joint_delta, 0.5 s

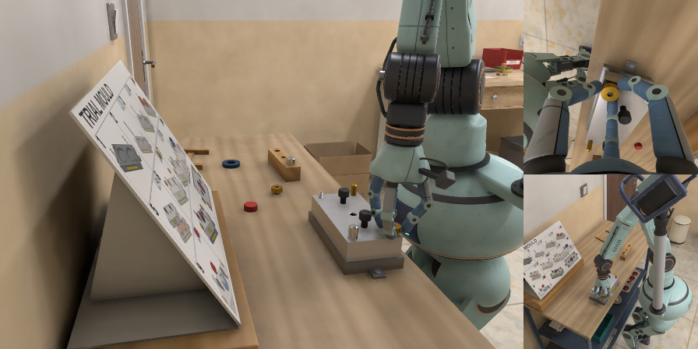R joints -48 12 133 -13 30 70, 217 253 78, 1 0 -100, 98 -20 1, 28, tips 0 -22 146, 22 7 146, -16 13 146. Torso joints 270. Base. Camera 562 871 428, -17 -92 -36, -98 18 0

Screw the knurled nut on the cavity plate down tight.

R500499500502501470494t500503501i493502500m499497501 B500500500
